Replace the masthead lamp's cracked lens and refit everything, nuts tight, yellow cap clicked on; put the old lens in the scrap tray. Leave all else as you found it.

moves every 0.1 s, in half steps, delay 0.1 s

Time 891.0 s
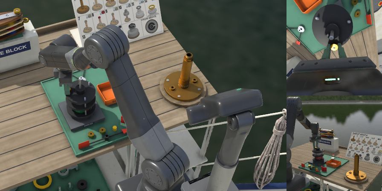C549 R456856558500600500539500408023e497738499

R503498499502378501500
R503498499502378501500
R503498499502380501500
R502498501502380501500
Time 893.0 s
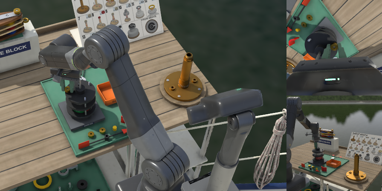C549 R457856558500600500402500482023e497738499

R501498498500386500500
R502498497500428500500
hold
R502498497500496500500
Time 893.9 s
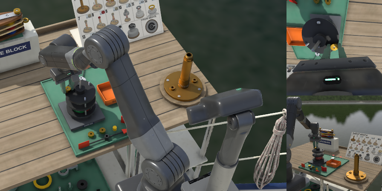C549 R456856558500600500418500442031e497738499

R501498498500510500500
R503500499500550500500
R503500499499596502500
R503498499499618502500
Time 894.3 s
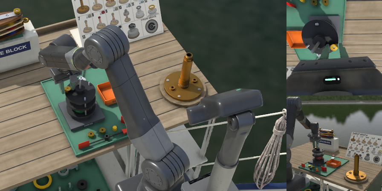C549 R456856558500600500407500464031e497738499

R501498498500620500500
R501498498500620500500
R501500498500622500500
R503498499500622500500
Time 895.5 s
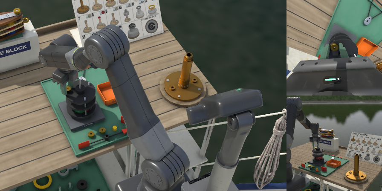C549 R457856558500600500569500573031e497738499

R501500498500622500500
R501500498500622500500
R501498498500622500500
R503498499501622503500
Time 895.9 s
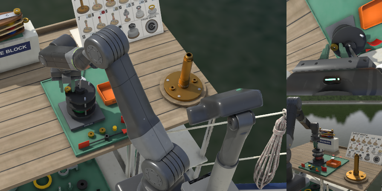C549 R456856558501600500598499480031e497738499

R503498499501620503500
R503498499500620500500
R501498498500622500500
R501498498500622500500
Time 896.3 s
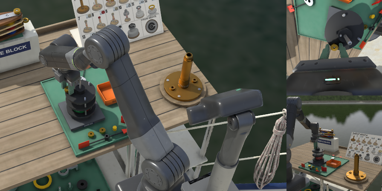C549 R456856558500600500546500411031e497738499

R501498498499620502500
R503498499499620502500
R503500499500614500469
R501498498500572500500
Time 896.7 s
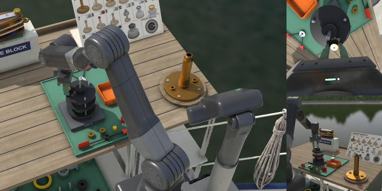C549 R456856558500600500470500405031e497738499

R501498498500526500500
hold
hold
hold
hold
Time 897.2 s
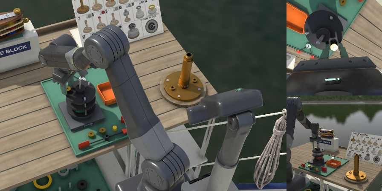C549 R456856558500600500451500413031e497738499

hold
hold
hold
R501498498502492501500
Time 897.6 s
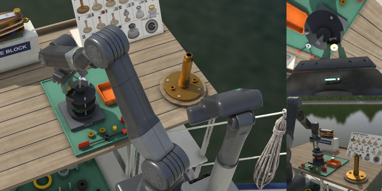C549 R456856558500600500451500413023e497738499

R501498498502450501500
R501498498500406500500
R503498499500384500500
R503498499500380500500
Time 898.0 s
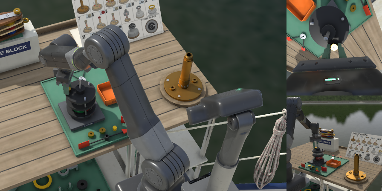C549 R456856558500600500506500400023e497738499

R503498499502378501500
R503498499502378501500
R503498499503380499500
R503498499503380499500
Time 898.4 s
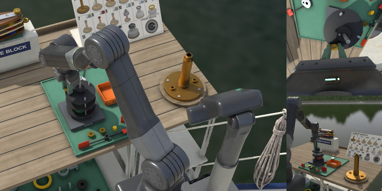C549 R456856558500600500582500442023e497738499

R503498499500378500500
R502498501500378500500
R500498500500378500500
R500498500500378500500
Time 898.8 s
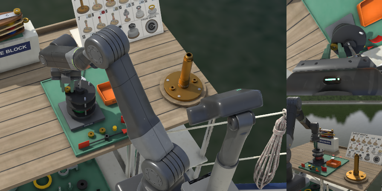C549 R457856558500600500596500528023e497738499

R500498500502378501500
R500498500502378501500
R500498500502380501500
R500498500502380501500
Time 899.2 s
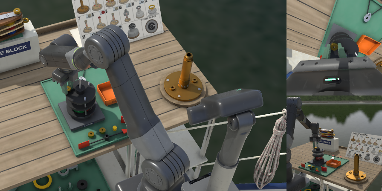C549 R457856558500600500527500596023e497738499

R500498500502378501500
R500498500502378501500
R500498500502378501500
R499498497502378501500
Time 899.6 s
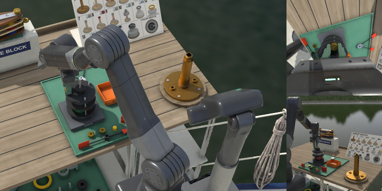C549 R457856558500600500441500581023e497738499

R499498497502380501500
R499498497502380501500
R501498498502378501500
R501498498502378501500
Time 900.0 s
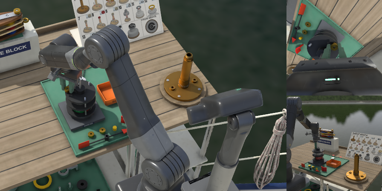C549 R457856558500600500400500505023e497738499

R501498498500378500500
R501498498500386500500
R501498498500428500500
R501498498500474500500
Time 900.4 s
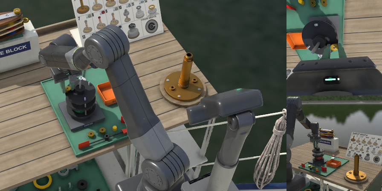C549 R456856558500600500417500444023e497738499

hold
hold
R502498497500500500510
R502498497500500500508
hold
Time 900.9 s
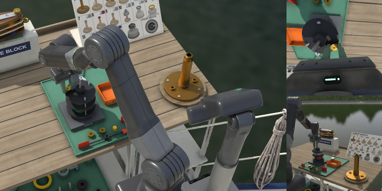C549 R456856558500600500418500443033e497738499

hold
R503500499500526500500
R502500501500574500500
R502498501499608502500
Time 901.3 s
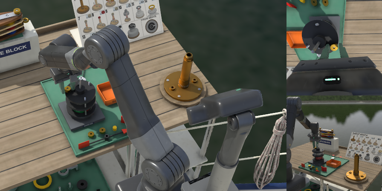C549 R456856558500600500403500474031e497738499

R501498498501620503500
R501498498500622500500
R502498497500622500500
R503500499500620500500
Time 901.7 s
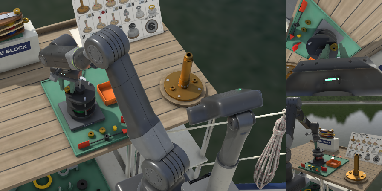C549 R456856558500600500420500560031e497738499

R503498499500620500500
R503498499500622500500
R501498498500622500500
R501498498499594502469
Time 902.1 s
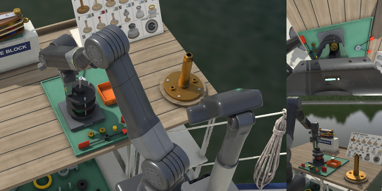C549 R456856558500600500495500600031e497738499

R501500498499546502500
R503500499500512500500
hold
hold
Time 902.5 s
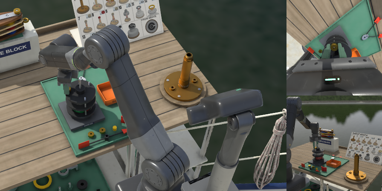C549 R456856558500600500506500600024e497738499

hold
R503498499500472500500
R503498499500426500500
R503496499500392500500
R503496499501380498500
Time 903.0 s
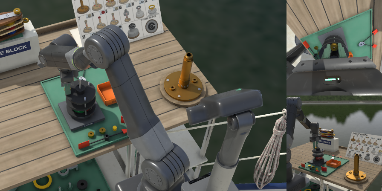C549 R456856558500600500450500587024e497738499

R503496499503380499500
R503496499502380501500
R503494499500378500500
R502494501502378501500
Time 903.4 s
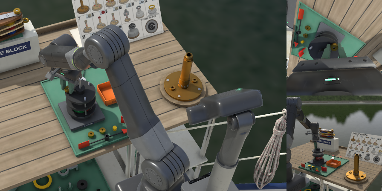C549 R456856558500600500404500526024e497738499

R502494501502380501500
R500496500502380501500
R501498498500406500500
R501498498500452500500
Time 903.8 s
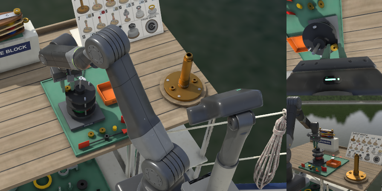C549 R457855558500600500417500444024e498738499

hold
hold
R501478498
R502458497502506501500
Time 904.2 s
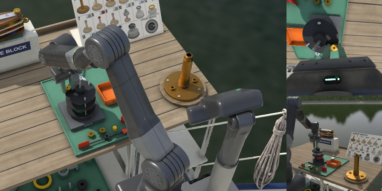C549 R457854558500600500418500443024e498737498

R510452478502528501500
R518460457500556500500
R525476440498580499500
R527490429498596499500
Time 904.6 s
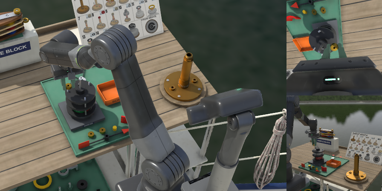C549 R459846550500600500403500476024e504731491

R527506429500604500500
R525518435500606500500
R524530444499608502500
R520538451499608502500
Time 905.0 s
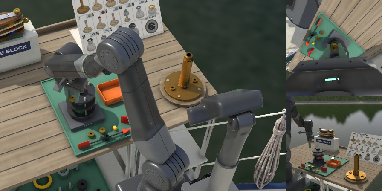C549 R465850536500600500414500552024e507727484

R517544459500606500500
R516548465498606499500
R512554470499606502500
R511558476499606502500
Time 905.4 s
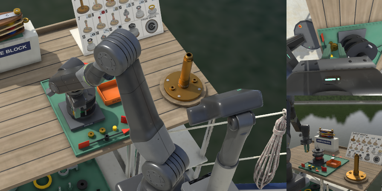C549 R468860529500600500476500597024e504729484

R509560479500606500500
R506564483500606500500
R507570486500606500500
R507574490499604502500
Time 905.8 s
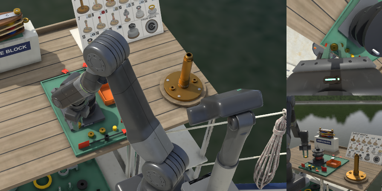C549 R469875525500600500552500585024e495735488

R504574493499594502500
R502568497500576500500
R502552497500544500500
R503532499502516501500
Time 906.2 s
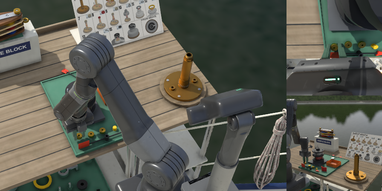C549 R469890524500600500589500545024e485744494

R503514499
hold
hold
R503500499500500500510
R503500499500500500509
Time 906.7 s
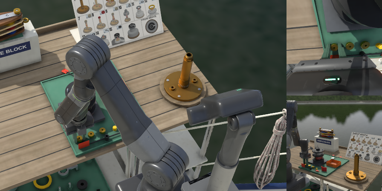C549 R469891524500600501589500545024e484746495

hold
hold
R501486498
R501468498
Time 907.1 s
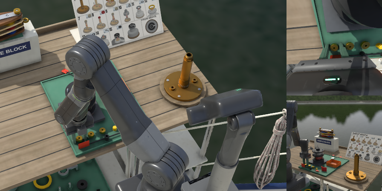C549 R469891524500600500589500545033e484745495

R502440501500500500519
R502414504
R501398513
R502390523
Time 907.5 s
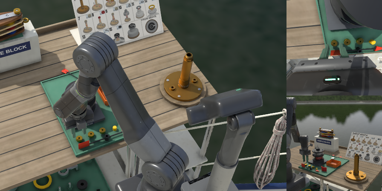C549 R469874526500600501589500545033e496734488

R502390537
R502394549
R501402560
R501408572
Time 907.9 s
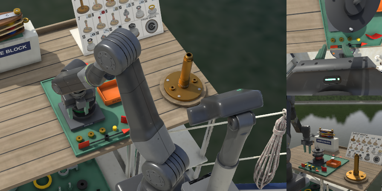C549 R469851536500600500589500545052e509727484

R500420581
R500432588
R500454581
R501480565
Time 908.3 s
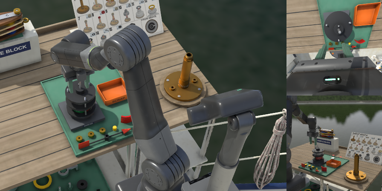C549 R469837554500600500589500545052e512727489

R501510539
R502536516
R502554501
R501562498
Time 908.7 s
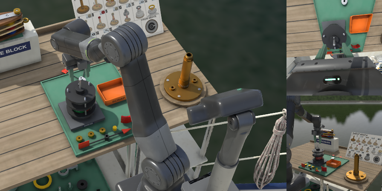C549 R469841559500600500589500545052e508731494

R501560498
R501552498
R501540498
R501526498
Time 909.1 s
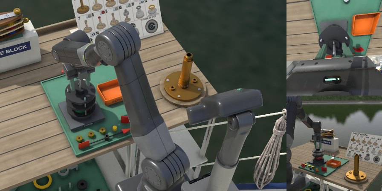C549 R469854559500600500589500545052e504735499

R503514499499500502460
R504504498499500502460
R501500498500500500460
R501498498
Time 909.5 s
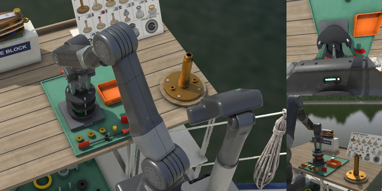C549 R469857559500600500589500545052e503735500

hold
R503498499500500500462
hold
hold
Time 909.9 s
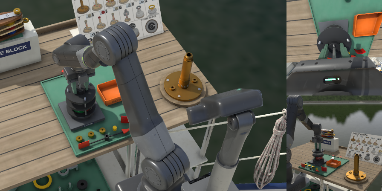C549 R469857559500600500589500545037e503736500

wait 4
R501484498
R501470498
R501454498
R501442498
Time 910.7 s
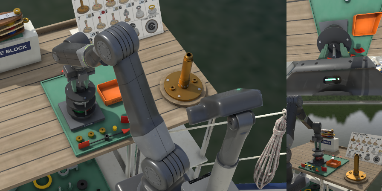C549 R469850559500600500589500545037e505733497

R501436498
R503438499
R503440499
R499440502
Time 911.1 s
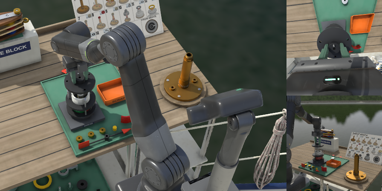C549 R469838559500600500589500545037e510729493

R488442514
R476450532
R457482558
R442518577
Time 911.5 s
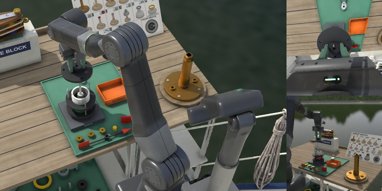C549 R463829566500600500589500545037e508731495

R440550580
R446570572502498501500
R456584560
R463594550
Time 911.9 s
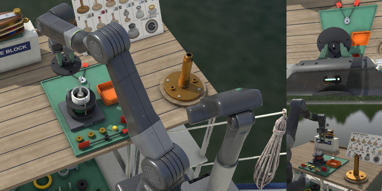C549 R451843582500600500589500546037e495746510

R471604541
R476610532
R484612521
R490612515
